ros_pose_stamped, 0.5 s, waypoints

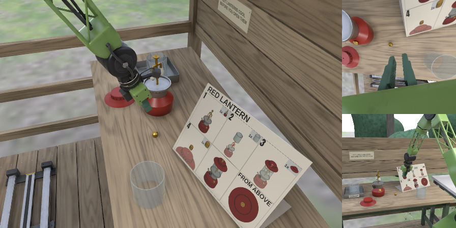R 782 -98 222, 35 -5 -94, -19 -98 -2, 17. Camera 368 -642 800, 52 54 -66, 72 -69 0
pose: {position: {x: 0.7819, y: -0.0978, z: 0.2224}, orientation: {x: 0.979, y: -0.094, z: 0.178, w: 0.006}}
gripper: {position: 0.0170}

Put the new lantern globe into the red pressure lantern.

pose: {position: {x: 0.6760, y: -0.1865, z: 0.1530}, orientation: {x: 0.974, y: -0.148, z: 0.168, w: 0.026}}
